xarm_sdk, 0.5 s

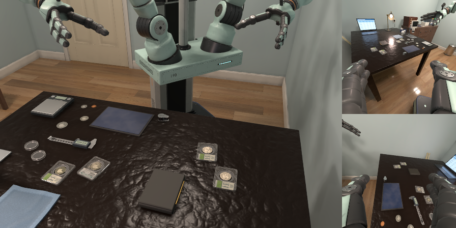R 347 -595 304, 79 44 -42, 54 -82 16, 152, tips 0 -88 177, 15 86 179, -15 86 179. L 501 24 250, 17 -91 -38, -97 -23 12, 152, tips 0 92 177, 15 -91 178, -15 -91 178. Camera 1291 -773 590, -74 39 -55, 47 88 -1
right.set_servo_cartesian([347.4, -595.0, 303.5, 159.2, -63.0, 52.2])
right.set_gripper_position(846)
right.move_thumb(0.0, -87.7, 177.0)
right.move_index(15.2, 86.4, 178.6)
right.move_middle(-15.2, 86.4, 178.6)
left.set_servo_cartesian([501.5, 23.6, 249.7, 162.9, -66.6, -60.7])
left.set_gripper_position(850)
left.move_thumb(0.0, 92.1, 176.6)
left.move_index(15.2, -90.7, 178.0)
left.move_middle(-15.2, -90.7, 178.0)

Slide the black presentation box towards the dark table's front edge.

right.set_servo_cartesian([448.2, -577.5, 261.2, 165.4, -61.0, 36.4])
right.set_gripper_position(685)
right.move_thumb(0.0, -72.0, 176.1)
right.move_index(15.2, 73.3, 177.7)
right.move_middle(-15.2, 73.3, 177.7)
left.set_servo_cartesian([501.6, 23.8, 249.6, 162.8, -66.6, -60.7])
